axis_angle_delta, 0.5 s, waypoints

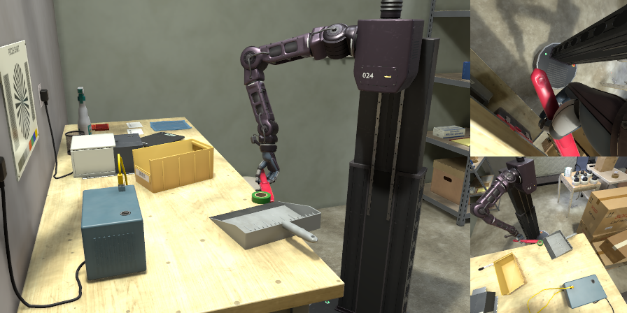R 227 -364 -17, 67 -18 -72, -56 51 -65, 0, tips 12 27 103, 17 39 103, 4 38 103, -10 45 101, -24 48 90. Camera 1487 415 556, -78 -55 -30, -58 82 0

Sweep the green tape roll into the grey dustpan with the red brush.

position: 0.6 0.8 1.2; rotation: 0.58 -0.75 -0.32 0.5; thumb: 0.4 2.5 -0.9; index: -0.1 -1.2 -0.6; middle: 0.1 -1.0 -0.7; ring: 0.0 -0.5 -0.2; little: 0.3 -0.4 -0.1
